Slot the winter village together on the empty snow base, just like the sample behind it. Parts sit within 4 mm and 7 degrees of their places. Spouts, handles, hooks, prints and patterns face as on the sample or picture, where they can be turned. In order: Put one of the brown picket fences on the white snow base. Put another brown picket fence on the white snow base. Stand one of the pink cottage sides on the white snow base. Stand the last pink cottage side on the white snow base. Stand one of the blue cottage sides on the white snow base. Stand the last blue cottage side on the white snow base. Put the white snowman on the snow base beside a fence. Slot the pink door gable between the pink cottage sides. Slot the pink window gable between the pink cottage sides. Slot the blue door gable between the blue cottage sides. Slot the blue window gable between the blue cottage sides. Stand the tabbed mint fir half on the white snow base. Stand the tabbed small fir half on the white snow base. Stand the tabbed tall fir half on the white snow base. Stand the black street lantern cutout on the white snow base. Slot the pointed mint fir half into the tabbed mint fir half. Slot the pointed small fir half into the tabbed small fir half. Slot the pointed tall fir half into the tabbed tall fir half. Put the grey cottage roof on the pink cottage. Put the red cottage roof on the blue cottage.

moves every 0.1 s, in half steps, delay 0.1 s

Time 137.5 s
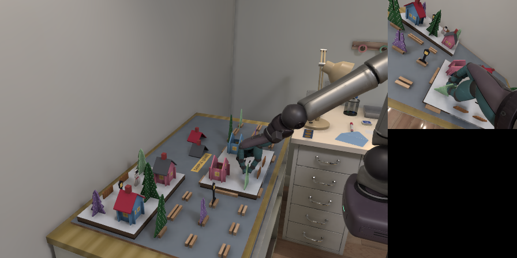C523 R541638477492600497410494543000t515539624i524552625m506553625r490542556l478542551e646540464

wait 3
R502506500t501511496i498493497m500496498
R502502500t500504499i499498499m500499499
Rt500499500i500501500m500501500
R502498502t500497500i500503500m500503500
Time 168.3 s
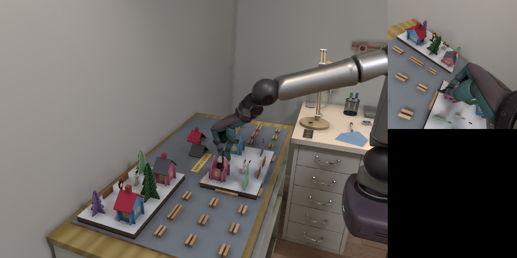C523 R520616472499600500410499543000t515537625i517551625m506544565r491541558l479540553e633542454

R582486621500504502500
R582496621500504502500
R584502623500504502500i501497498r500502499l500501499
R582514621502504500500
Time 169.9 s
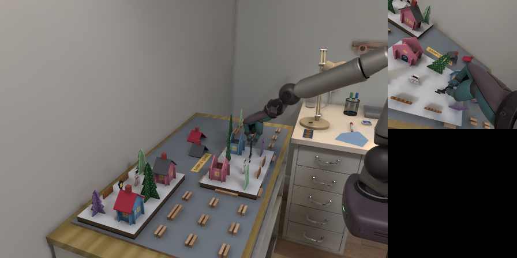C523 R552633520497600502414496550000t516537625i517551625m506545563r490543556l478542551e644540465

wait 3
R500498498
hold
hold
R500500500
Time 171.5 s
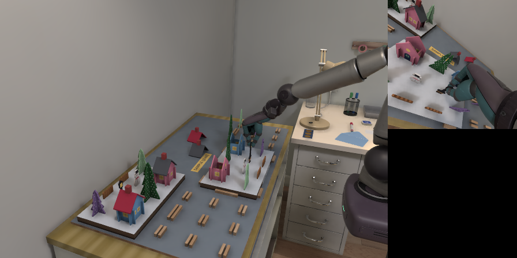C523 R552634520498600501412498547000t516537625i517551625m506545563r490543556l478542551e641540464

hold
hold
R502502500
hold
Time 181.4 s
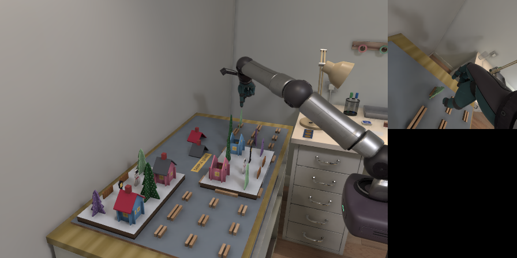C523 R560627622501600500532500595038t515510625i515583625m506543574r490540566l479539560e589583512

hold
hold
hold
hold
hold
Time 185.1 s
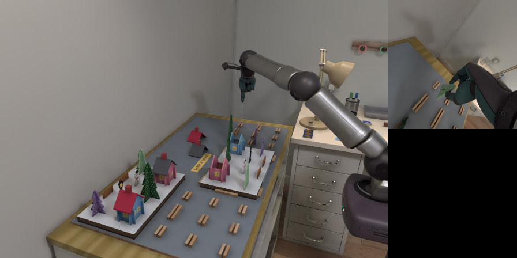C523 R558615608500600500515500599011t515528625i516563625m506544566r491541558l479540553e590573500

R483450355500460500500r499501498l500501498
R483462351500460500500
R483472349500460498500m500501499r499501499
R483478347500460498500
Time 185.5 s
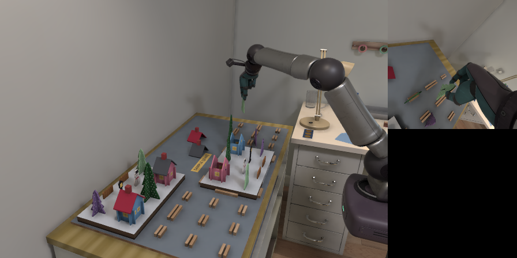C523 R555607586500600501494499600011t515528625i516563625m506544564r490542556l478542551e598558481

R483484347498460498500e591442407
R483488347498458500500e599448419
R483494347498458500500
R483496347498460500500
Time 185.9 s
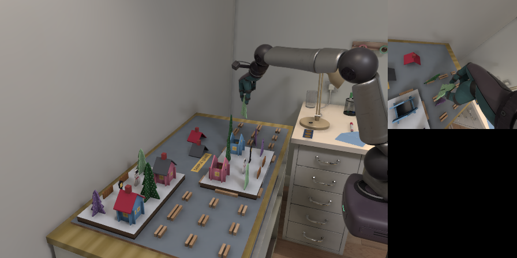C523 R552605562500600501472499596011t515528625i516563625m506545563r490542556l478542551e611548465

R483498347500460500500
R483500347498460500500
R483502349500460500500
R483502347498458500500
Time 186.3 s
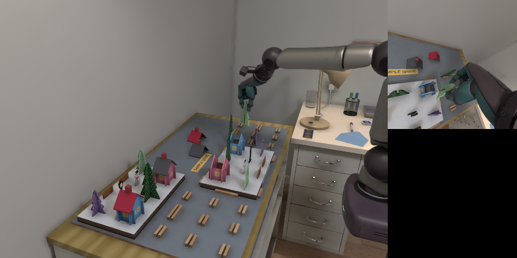C523 R549604538500600501452499588011t515528625i516563625m506545563r490542556l478542551e629542458

R483504347498460500500
R485504347498458500500
R485506347500460500500
R483506347500460500500
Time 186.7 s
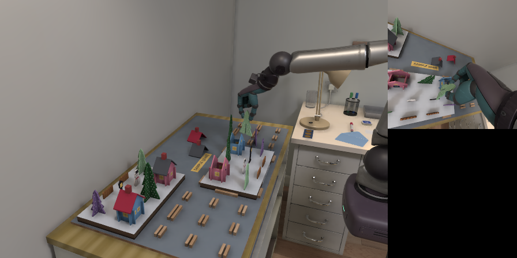C523 R546605515500600500434500575011t515528625i516563625m506545563r490542556l478542551e647540464

R483510349500460500500
R483512353500460500500
R484518363500458500500
R488522382498460500500
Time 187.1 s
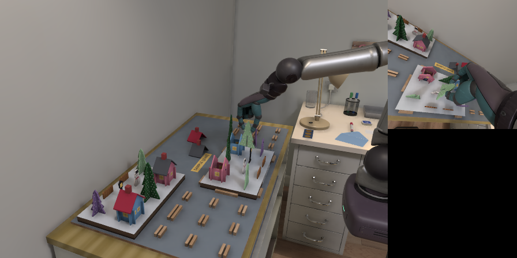C523 R542607492500600501420499560011t515528625i516563625m506545563r490542556l478542551e654540471

R493528412498464500500
R496530442498470500500
R499524470498480500500
R500514488
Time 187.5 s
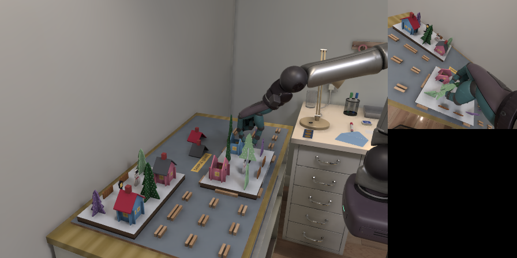C523 R541611478500600501410500543011t515528625i516563625m506545563r490542556l478542551e654540472

Rt502513497r500501500
R502502500500498500500
hold
hold
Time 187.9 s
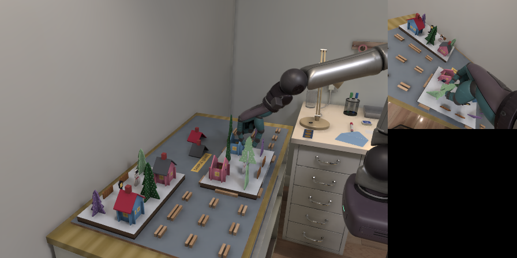C523 R541612477500600500409500540011t516528625i516563626m506545563r490543556l478542551e654540472

R504502504
R504506508498502500500
R504510508
R504512506
R502514502500502500500
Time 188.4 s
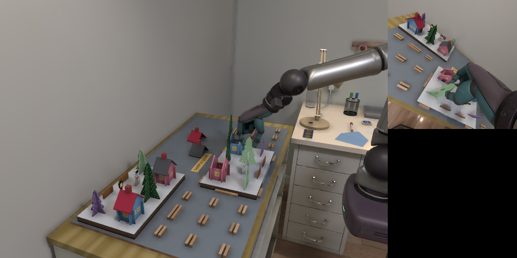C523 R541613477500600500409500541011t516528625i516563626m506545563r490543556l478542551e653540472

R502516500
R502528500
R502538500
R502548500
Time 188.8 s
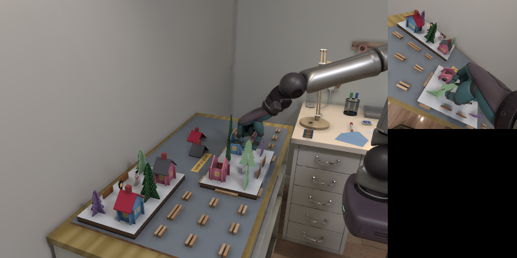C523 R541616478500600500409500542011t516528625i516563626m506545563r490543556l478542551e653540470

R502550502
R502540502
hold
hold
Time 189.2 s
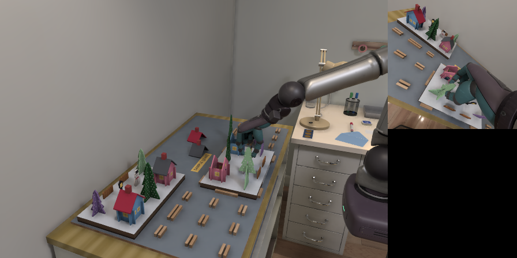C523 R541623477500600500409500542011t516528625i516563626m506545563r490543556l478542551e650540468

hold
hold
hold
R504504500500498500500
R504508500
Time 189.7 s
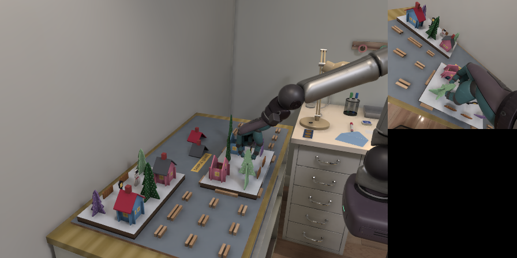C523 R541624478500600500409500542011t516528625i516563626m506545563r490543556l478542551e650540467

R504512500
R502516502500498500500
R502526502
R502536502
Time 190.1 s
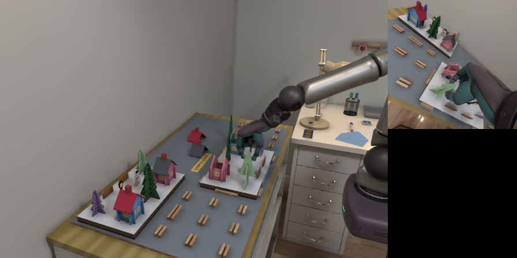C523 R541626478500600500409500541011t516528625i516563626m506545563r490543556l478542551e649540467

R502546500
R502550500
R502550500500500502500e475504465
R504548500
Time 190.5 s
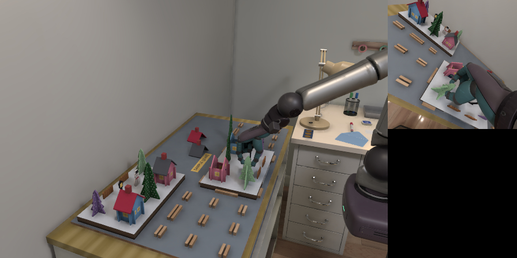C523 R541631477500600500408500540011t516528625i516563626m506545563r490543556l478542551e647540464

R504534500502500504500
R504520500
hold
hold
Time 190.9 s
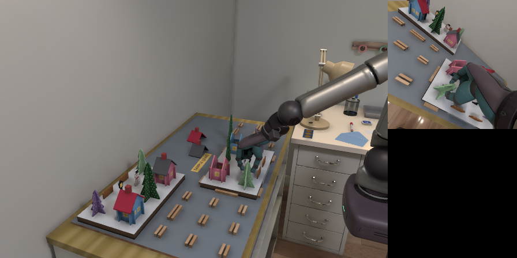C523 R541636477499600500408499540011t516528625i516563626m506545563r490543556l478542551e644540460

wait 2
R502506502t500506498i500494498
R502504502t500501500i500499500
R502502502t500498500i500502500
R502498500t500496500i500504500
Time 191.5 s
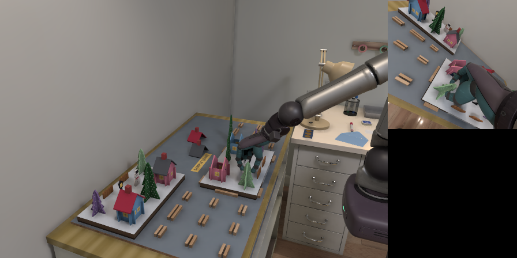C523 R541637477498600501408498540014t516526625i515565626m506545563r490543556l478542551e644540460

R502482500t500491500i500510500m500500502r500499502l500499501
R502462502500502500500t500483499i500519499m500500506r500499504l500499504
R504434506500506500500t500488500i500514500m500498507l500499503
R507418518500512500500t500494500i500507500m500499507r500499506l501499505
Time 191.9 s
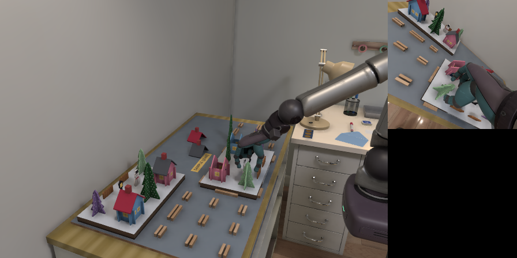C523 R541634477499600501409498541033t516514624i515579625m506544567r490542559l478540554e645540461

R518420553500524500500m500500505r500499505l500500503
R529434593500536500500r500499505l500500503
R538456625500544500500m500500502r500500502l500500502
R544474643498548500500r500500502
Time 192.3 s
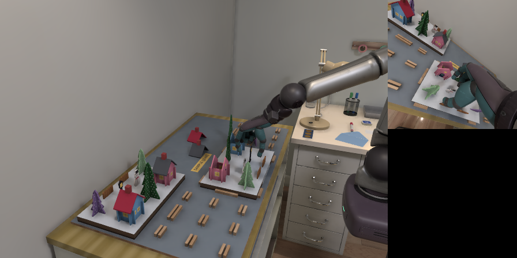C523 R544623486499600501415499552037t516511625i515582626m506544573r490540565l478540558e652540470

R545488649500548500500r500500501
R547496652500548498500
R547500652500550498500l501499501
R547502652500550498500
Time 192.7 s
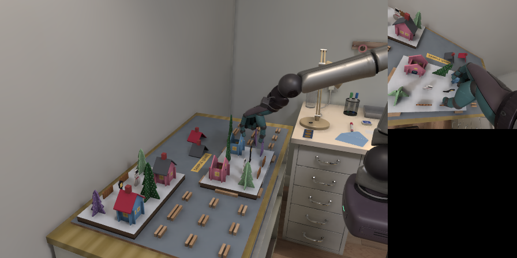C523 R551620509499600500431499572037t516511625i515582626m506543574r490540566l478540559e654540472

R547504652500550500500e420500429
R547508652500550500500e394506427
R547510652502550500500e376516438
R547514652502550500500
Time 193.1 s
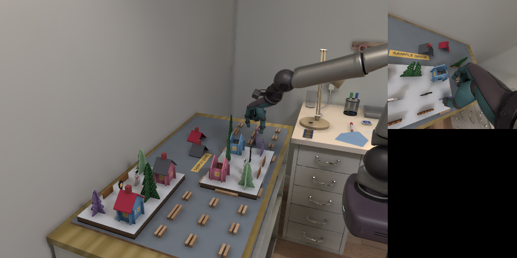C523 R558621532500600500452500588037t516511625i515582626m506543574r490540566l479539560e644540462

R545520651502548500500
R545528647500548500500
R542538633500550500500
R536546613500550500500
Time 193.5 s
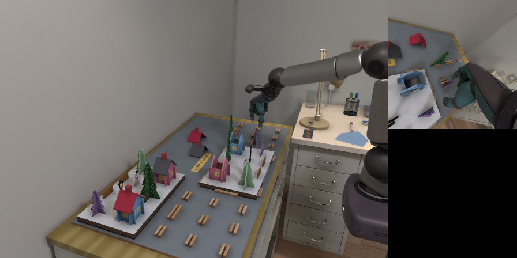C523 R564624555500600500477500597037t516511625i515582626m506543574r490540566l479539560e624544459

R527548583500550500500
R518546555502546500500
R511534528502534500500
hold
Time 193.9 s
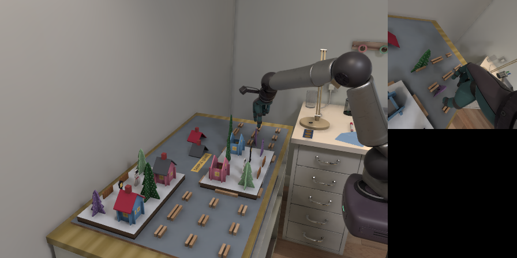C523 R568632568500600500502500600037t516511625i515582626m506543574r490540566l479539560e607551464

hold
hold
hold
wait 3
R502500500
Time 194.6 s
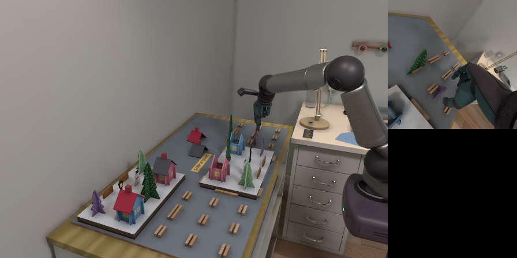C523 R568634569500600500508500600037t516511625i515582626m506543574r490540566l479539560e602554463

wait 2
R502518502498494502500t500504500i500496500
R500534504498486502500
R500548504i500495500
R500550502t500504500i500495500
R502544500t500504500i500494500
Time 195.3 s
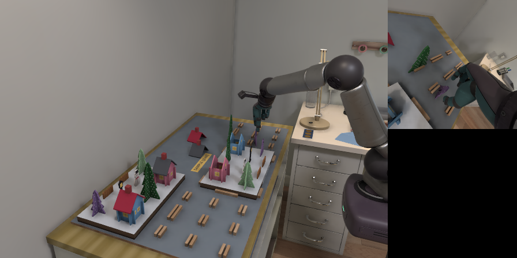C523 R568638569500600499503501600031t516515625i515578626m506543574r490540566l479539560e602554465

R502536498i500494500
R502522500t499504500i500494500
Rt499505500i500494500
Ri500494500
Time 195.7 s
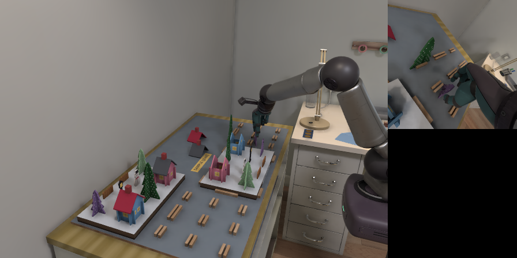C523 R568644569500600499502501600024t516519625i515571626m506543574r490540566l479539560e600555467

Rt500505500i500494500
Rt500505500i500494500
Rt500506500i500493500
Rt500506500i500493500
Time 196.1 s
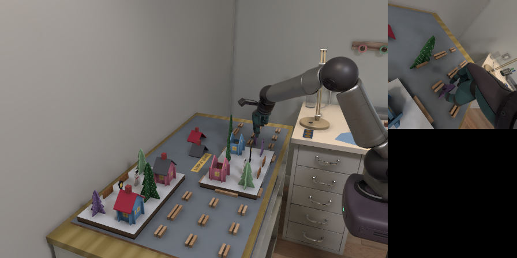C523 R568644569500600499502501600014t515524625i515564626m506543574r490540566l479539560e600555467

Rt500503499i500496499
Rt500507498i501492497m500500499r500500498l500500499
R502498500t501512497i502489496m500500497r500500497l500500497
R502484498500498500500t501513497i502489496l501500497
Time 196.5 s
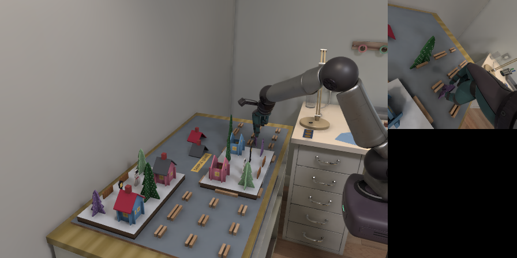C523 R568644569500600499502501600012t515526625i515561626m506543574r490540566l479539559e600555467

R502466498502496500500t501514496i502488496m500500497r500500497
R502446498502484500500m500500497r500500497l501501497
R502432496502472500500m500500497
R504424494502462500500t501513497m500500497r500500497l500500498
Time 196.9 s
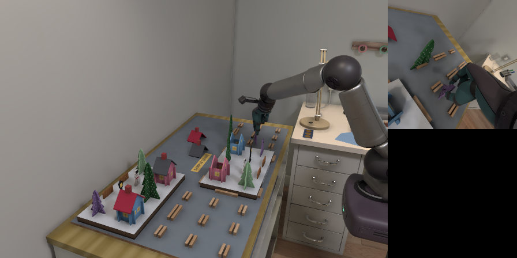C523 R568641569500600500500500600010t515527624i516561626m507544570r490540562l479539556e602553466

R504422490500454500500m500500497r500500497l500500498
R502422484500452500500
R501424478500450500500m500500497r500501497l500501498
R501428466502450500500
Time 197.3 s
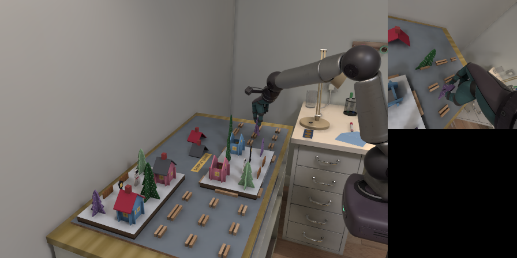C523 R568629567500600500478500598010t515527624i516560625m507544567r490540559l479540553e616546468

R501434456502448500500
R502444444502448502500m500501498r500501499l500501499
R502456436500448502500
R502472428500450502500
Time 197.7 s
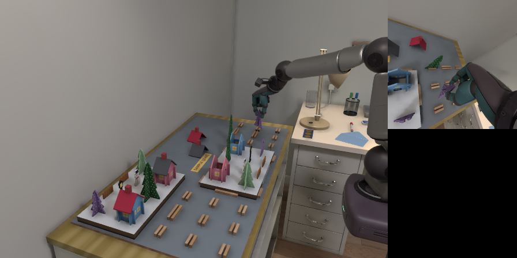C523 R568619562500600501452499588011t515527624i516560625m507544564r490541557l478541552e631542468

R502484424500450500500t502513497r499502499
R500494422500450500500
R501500420500450502500
R501506420500450502500
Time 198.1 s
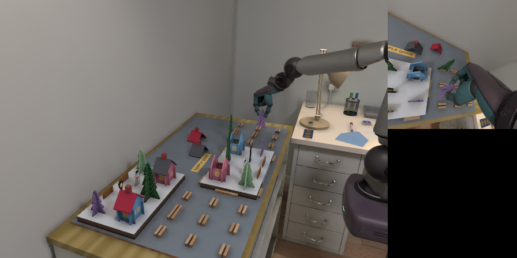C523 R568615550499600501431499572011t515527624i516560625m507545563r490543556l478541551e644540467

R500512424500450502500
R500522438500454500500
R501528456500462500500
R501524476500474500500
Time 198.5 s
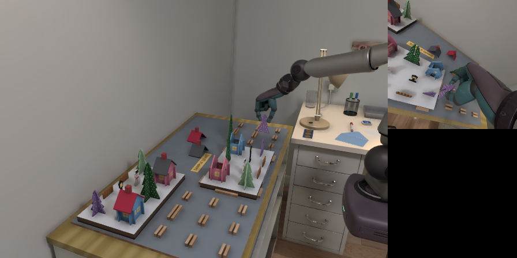C523 R568617539498600501414498551011t515527624i516560625m507545563r490543556l478541551e653540466

hold
hold
hold
hold
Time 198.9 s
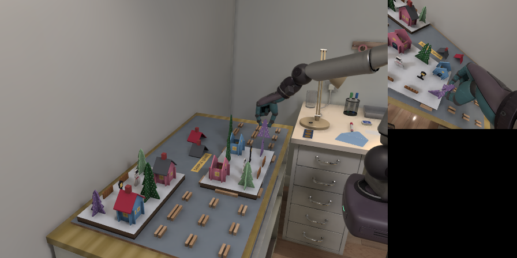C523 R567620536498600501409498541011t515527624i516560625m507545563r490543556l478541551e652540466

hold
R502504502
R502508502498502498500
R502512502
R500512502
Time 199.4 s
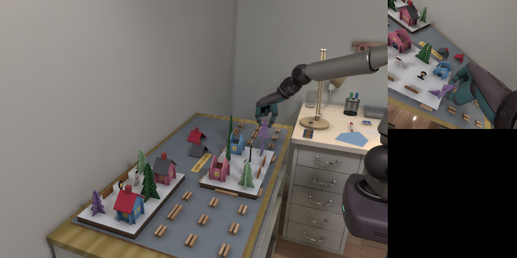C523 R568621536498600501409498541011t515527624i516560625m507545563r490543556l478541551e652540466

R500514502
R500518500
R502524500
R502532500
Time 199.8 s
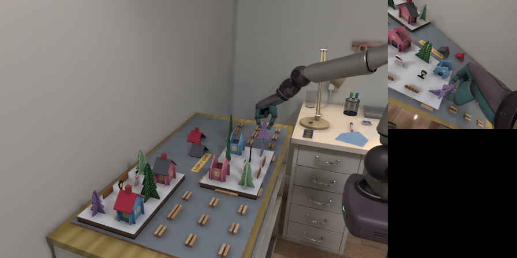C523 R567623536499600500409499542011t515527624i516560625m507545563r490543556l478541551e650540467

R502536500
R502538500
R502528500
hold
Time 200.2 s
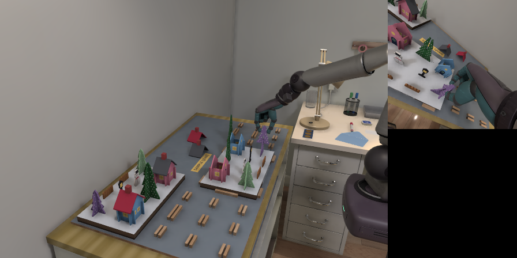C523 R567628536499600500409499542011t515527624i516561625m507545563r490543556l478541551e647540467

hold
hold
hold
R502504500
R502506500
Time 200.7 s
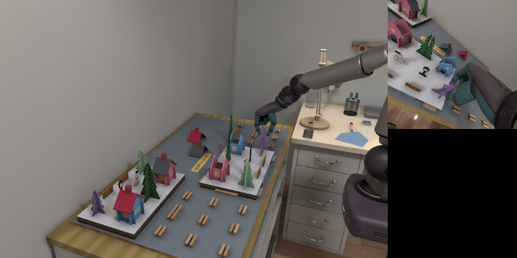C523 R567630536499600500409499542011t515527624i516561625m507545563r490543556l478541551e646540467

R502512500
R500518500
R500534500
R500548500
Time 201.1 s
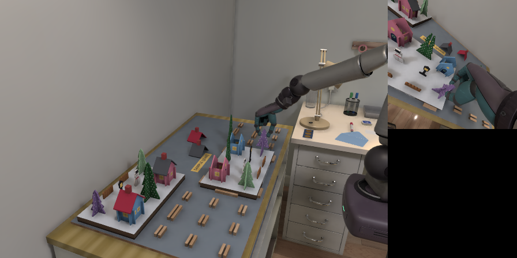C523 R567631536499600500409499542011t515527624i516561625m507545563r490543556l478541551e645540467

R500554500500500498500
R498552500500500496500
R498536500
hold
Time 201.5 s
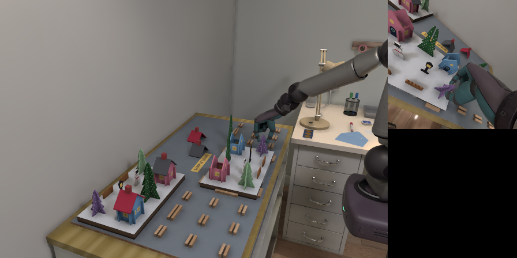C523 R567639536500600500409500542011t515527624i516561625m507545563r490543556l478541551e639540468

R502510500
hold
hold
hold
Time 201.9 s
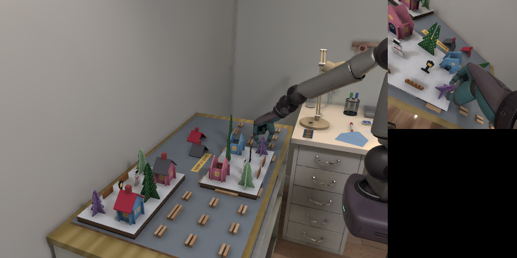C523 R567640536501600501409500542012t515526625i515561625m507545563r490543556l478541551e637541468

hold
Rt500514497
hold
hold
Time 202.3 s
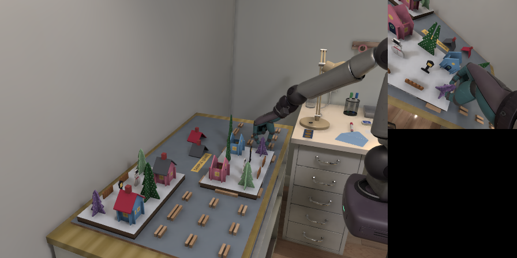C523 R567640536501600501409500542012t516526625i515561625m507545563r490543556l478541551e637541468

hold
hold
hold
R502504498t501507499i501494499
R502502498t501500500i500499500
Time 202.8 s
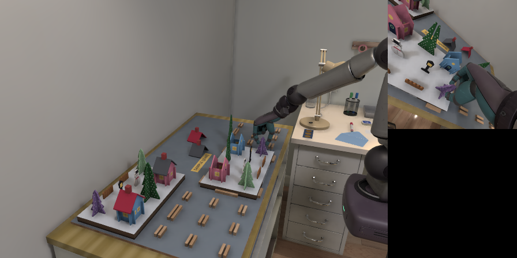C523 R567640536501600501409500542012t515526625i515561625m507545563r490543556l478541551e637541468

R502500498t500498500i500502500
R502498498t500496500i500504500
R502484500t500491499i500512499m500500502r500499502l500499501
R502466500t500481499i500525499m500500504r501497503l501497503
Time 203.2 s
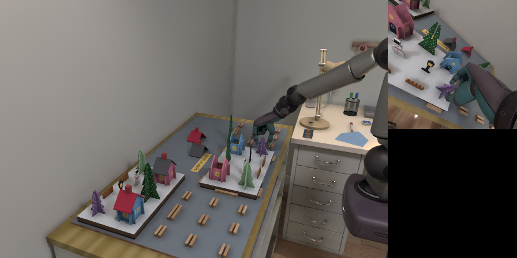C523 R567641536501600500409501542018t515522625i515564626m507545563r490543556l478541551e637541468

R502448502t500488500i499519500m500500506r500499505l501498505
R502436502500504500500i500510500m500500506r500499503
R500432504500518500500m499500506r500501505l500500502
R496432510500534500500i500499500m499499505r500499505l500501503
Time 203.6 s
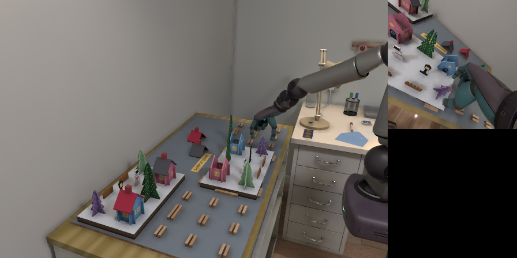C523 R567633536501600500409501542041t515509625i515585625m507545570r490541561l479539556e642540467

R489436522500544500500t500501500m500499503
R483444533500550502500r500500502l500500503
R475452543500552502500r500500501
R472462551500554502500e448502492
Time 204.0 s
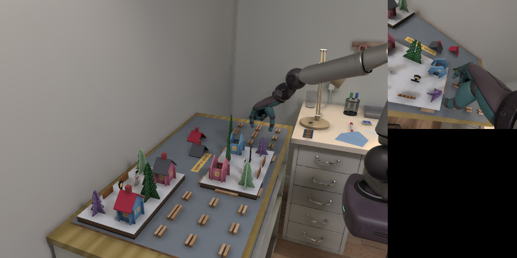C523 R565624539501600500421501561040t515509625i515584625m506544574r490541565l478539559e647540467

R468472555500554500500e428506490
R468478557502554500500e412510487
R466484559502552500500
R466488559502552500500
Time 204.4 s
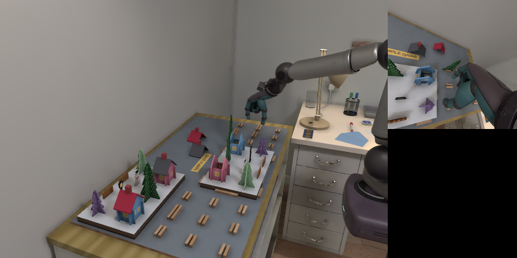C523 R560619548501600499442501581040t515509625i515584625m506544574r490540566l478539559e638541466

R466492561500552500500
R466496561500552500500
R466498561500552500500
R466500561502552500500
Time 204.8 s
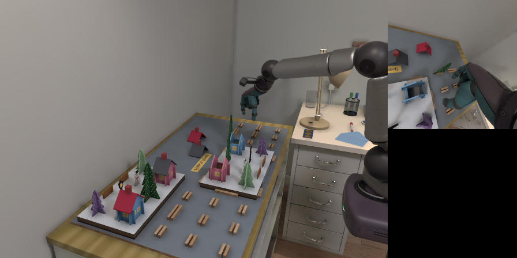C523 R555618557501600499466501594040t515509625i515584625m506544574r490540566l478539559e621544464

R466500559502552502500
R468502561502552502500
R468502561502552502500
R468506561500552500500
